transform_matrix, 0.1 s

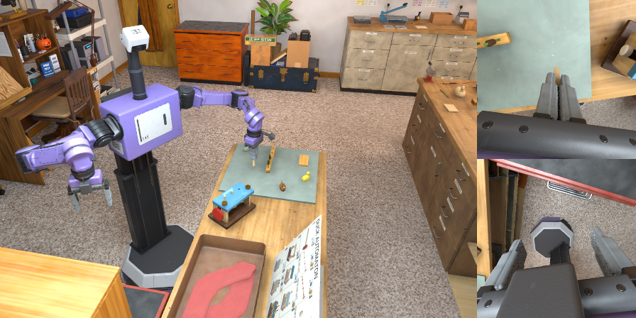R 418 -481 333, 0 0 -100, -57 -82 0, 94. L 503 281 178, 0 1 -100, 14 -99 -1, 7. Base. Camera 1397 -844 1130, -55 62 -56, 75 66 -1
right matrix: 0.823 -0.568 0.001 0.418 -0.568 -0.823 0.002 -0.481 0.000 -0.002 -1.000 0.333; gripper: 0.094
left matrix: 0.990 0.138 -0.004 0.503 0.138 -0.990 0.009 0.281 -0.002 -0.010 -1.000 0.178; gripper: 0.007
base: 0.000 0.000 0.000

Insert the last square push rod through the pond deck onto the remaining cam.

right matrix: 0.823 -0.568 0.001 0.418 -0.568 -0.823 0.003 -0.481 -0.001 -0.003 -1.000 0.333
left matrix: 0.998 0.070 0.006 0.524 0.070 -0.998 0.007 0.217 0.006 -0.006 -1.000 0.191; gripper: 0.000
